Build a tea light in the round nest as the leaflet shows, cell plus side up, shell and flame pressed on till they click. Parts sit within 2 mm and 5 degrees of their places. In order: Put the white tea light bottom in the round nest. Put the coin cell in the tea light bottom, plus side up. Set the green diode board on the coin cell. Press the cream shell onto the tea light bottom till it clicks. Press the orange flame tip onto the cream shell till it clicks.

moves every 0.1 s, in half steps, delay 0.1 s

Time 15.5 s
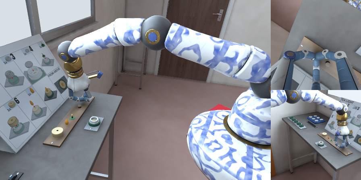C529 R452615434513596526486528405001t500489632i507503632m495504632e517528392

R500506500
R500506500
R500506500
R500506500
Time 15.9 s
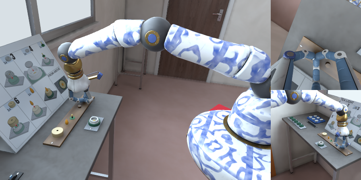C529 R452616434513596526486528405001t500489632i507503632m495504632e517529392

R500506500
R500498500t500504497i495498497m505496496
hold
Rt500505497
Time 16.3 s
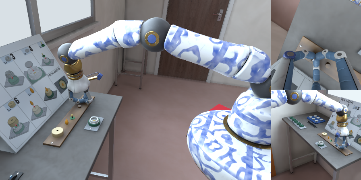C529 R452617434513596526486528405001t500489632i507503632m495505632e517530392

hold
hold
Rt500504497
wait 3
Rm506495495
Rt500505497i494498496
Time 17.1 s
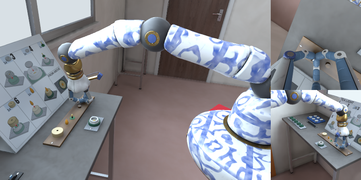C529 R452616434513596526486528405001t500490632i507503632m495505632e517530392

hold
hold
R502502502t500503498i496499498m504497497
R504504502t500501500i499500500m501499500
R506502501t500499500i501500500m499500500
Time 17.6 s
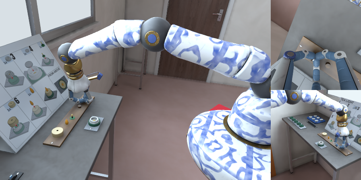C529 R452617434513596526486528405001t500490632i507503632m495505632e517530392

R506500501t500498500i501501500m499501500
R506500501t500497499i502501499m498501499
R506498501t500497500i502502500m498502500
R508498501t500493500i507505500m492504500
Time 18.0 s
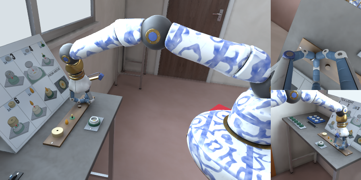C529 R454617434512596526486528405005t500487632i509504632m493506632e517527392

R506498501t500493500i509506501m490505500
Rt500495500
Rm495502500
hold
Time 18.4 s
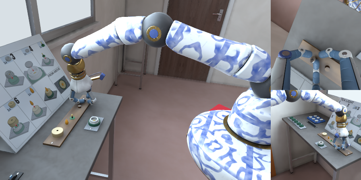C529 R455617435513596526486528405023t500480632i517509632m484510632e518526392

hold
R500500496
R497500492
R495498490
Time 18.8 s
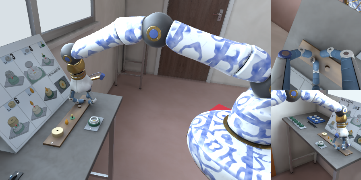C529 R455617434513596526486528405025t500480632i518510633m482511632e517526392

R495498490
R495496490
R495494490500502500500
R498490494496508502500
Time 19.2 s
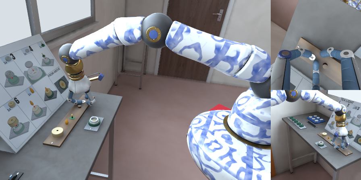C529 R454616432513596526486528405025t500480632i518510633m482511632e517527391

R498488498491514507500
R496482504487520509500
R497480506487524511500
R497482506485526511500
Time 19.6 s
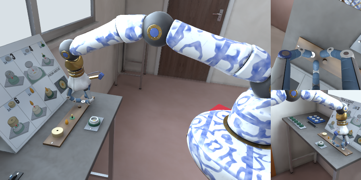C529 R452613432510598518473520406025t500480632i518510633m482511632e519525394

R497482508483526511500
R495486508485524511500
R497488506487522511500
R498490504489518509500
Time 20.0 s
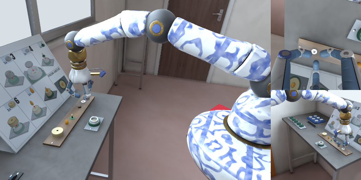C529 R451610433504600506455507411025t500480632i518510633m482511632e521524399

R498492504491514507500
R500496502494508502500
hold
R500500500
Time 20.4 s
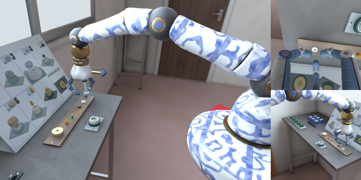C529 R451609433500600500447500415025t500480632i518510633m482511632e522523401

hold
hold
hold
R500504502
R498510502
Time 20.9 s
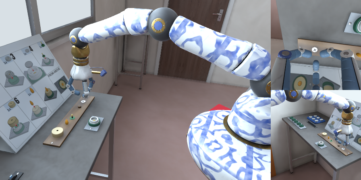C529 R451609433500600500447500415025t500480632i518510633m482511632e522524401

R498512504
R498510504
R498510504
R498510504
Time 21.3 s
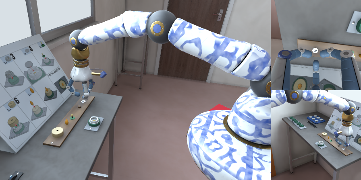C529 R451611434500600500447500415025t500480632i518510633m482511632e522527402

R498510504
R500510502
R500510500
R500510500
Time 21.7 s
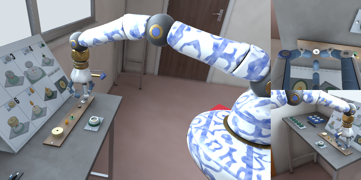C529 R451614435500600500447500415025t500480632i518510633m482511632e521529402

R500510500
R500510500
R500510500
R500510500
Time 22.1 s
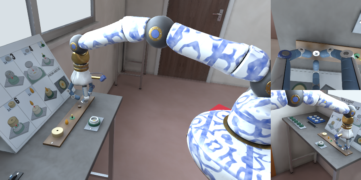C529 R450616435500600500447500415025t500480632i518510633m482511632e521530402

R502512500
R502512500
R500510500
R500510500
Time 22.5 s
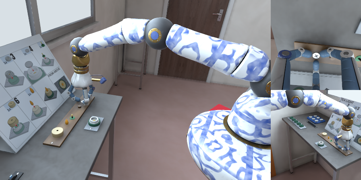C529 R451618435500600500447500415025t500480632i518510633m482511632e521531402

R500500500
R500498500i500501501
hold
hold
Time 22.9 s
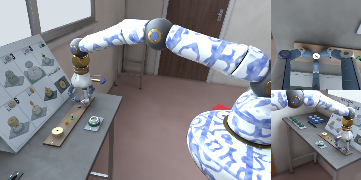C529 R450618435500600500447500415025t500480632i518510632m482511632e521531402

hold
hold
R500498500
hold
R500498500
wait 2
Rt500505500i496497500m504497500
hold
Ri495497500m504497500
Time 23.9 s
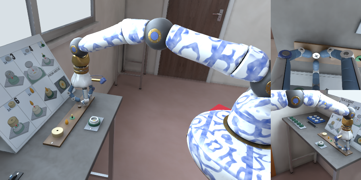C529 R450618435500600500447500415023t500481632i517510633m483510632e521531402

Rt500504500i495497500m504498500
Ri495497500m504498500
Rt500499500i499500499m501500500
Rt500502497i495497495m506497495
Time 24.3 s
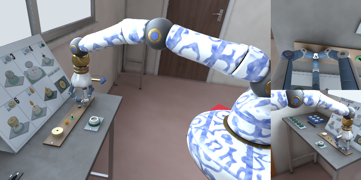C529 R450618435500600500447500415014t500485633i512507634m487508633e521531402

Rt500506495i490494492m510494492
Rt500510493i487493489m513492489
Ri487493490m512492490
Ri487493491
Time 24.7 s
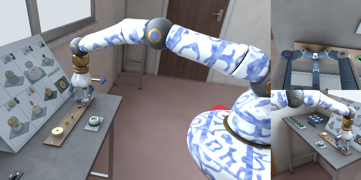C529 R450618435500600500447500415014t500484633i512507632m487508632e521531402

hold
hold
R502474498
R505450492
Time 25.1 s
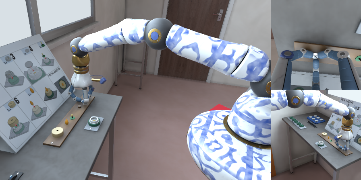C529 R450618435500600500447500415014t500484633i512507632m487508632e521531402

R519440462
R534446431
R545462410500500500500
R548480404
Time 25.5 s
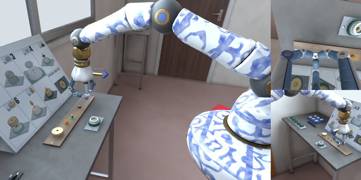C529 R454607427500600500447500415013t500484633i512507633m487508632e524514398

R548496402i488492491m512491490
R545506408
R534510431
R521510458
